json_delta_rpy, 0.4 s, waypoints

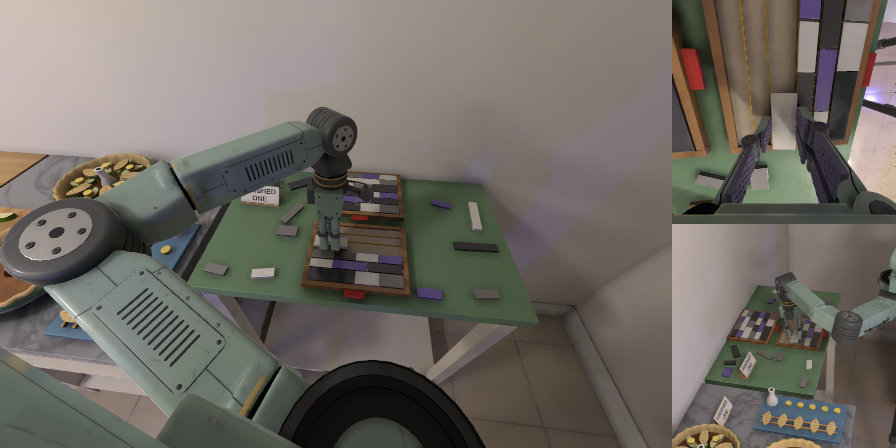R 580 181 845, -12 -4 -99, -96 -26 13, 30. Base. Head 22 48. Camera 229 29 1314, 62 25 -74, 37 -93 0

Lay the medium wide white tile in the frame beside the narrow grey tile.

{"arm": {"position": {"x": -0.2, "y": 0.6, "z": -8.6}, "grip": 0.21}, "base": {"forward": -0.1, "left": 0.1, "turn_left": 0.0}}
